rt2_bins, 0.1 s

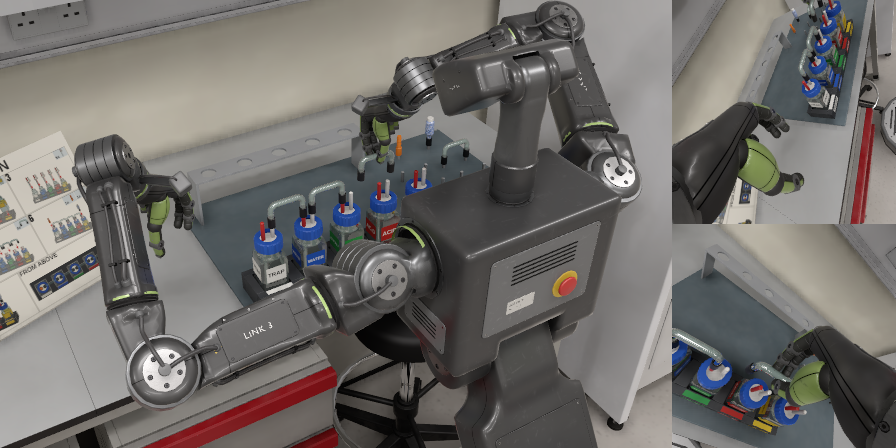R 409 -11 250, 1 -1 -100, 100 -1 1, 7, tips 15 34 125, 24 56 125, 6 56 125, -10 42 56, -22 42 51. L 319 429 283, -1 1 -100, -68 73 1, 60, tips 15 -9 124, 24 -85 125, 6 -85 126, -10 -40 66, -22 -40 59. Base. Camera -669 663 1038, 70 -38 -60, -49 -87 -2

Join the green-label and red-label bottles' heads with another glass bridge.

0 125 135 128 128 128 128 255 128 128 128 128 128 128 128 128 128 128 128 128 128 128 128 128 128 128 128 128 128 94 128 128 128 128 128 128 128 128 128 128 128 128 128 128 128 128 128 128
